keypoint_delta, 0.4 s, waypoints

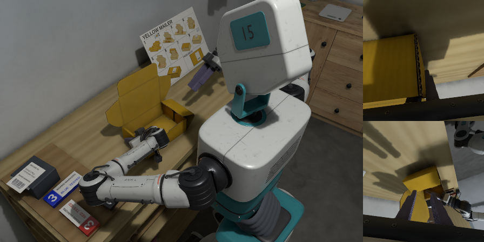R 55 858 1086, -64 63 -43, 32 -29 -90, 40. L -222 995 892, -56 63 54, -70 -1 -71, 9. Base. Camera 1025, 0 70 71, 100 0 0

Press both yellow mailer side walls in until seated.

R500500500 L492510496504500505491500493
